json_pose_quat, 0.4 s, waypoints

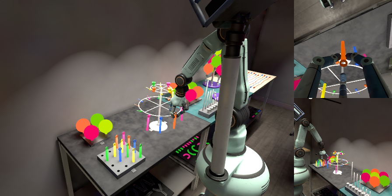R 319 -19 1000, 15 -5 -99, 78 62 9, 43, tips 0 -14 146, 13 8 147, -51 30 147. Base. Camera -279 831 1579, 64 -64 -42, -69 -72 4
{"arm": {"position": [0.319, -0.019, 1.000], "rotation": [0.079, 0.437, 0.896, 0.011], "gripper": 0.043, "thumb": [0.000, -0.014, 0.146], "index": [0.013, 0.008, 0.147], "middle": [-0.051, 0.030, 0.147]}, "base": [0.000, 0.000, 0.000]}

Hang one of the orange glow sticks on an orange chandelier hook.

{"arm": {"position": [0.332, -0.054, 0.960], "rotation": [0.080, 0.386, 0.919, 0.011], "gripper": 0.028, "thumb": [0.000, -0.011, 0.145], "index": [0.009, 0.004, 0.145], "middle": [-0.052, 0.030, 0.147]}}
